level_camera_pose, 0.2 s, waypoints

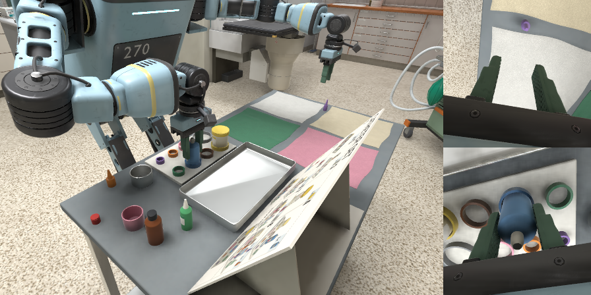R -72 413 622, -1 100 0, -63 -1 -78, 40. L 449 337 1084, 0 100 0, -63 0 -78, 40. Base. Camera 472, 1 54 84, 100 -3 0
R482603405499600500437499422040 L612584521500600500437500422040 B500500500

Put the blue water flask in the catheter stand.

R482604405499600500437500422036
